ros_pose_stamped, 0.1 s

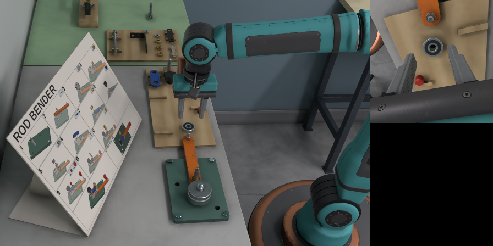R 550 28 75, 0 1 -100, 97 25 0, 47. Camera 517 1014 899, 4 -75 -66, -99 -12 9
pose: {position: {x: 0.5497, y: 0.0277, z: 0.0745}, orientation: {x: -0.611, y: -0.792, z: -0.005, w: 0.003}}
gripper: {position: 0.0468}

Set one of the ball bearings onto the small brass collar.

pose: {position: {x: 0.5514, y: 0.0205, z: 0.0665}, orientation: {x: -0.611, y: -0.792, z: -0.001, w: -0.001}}
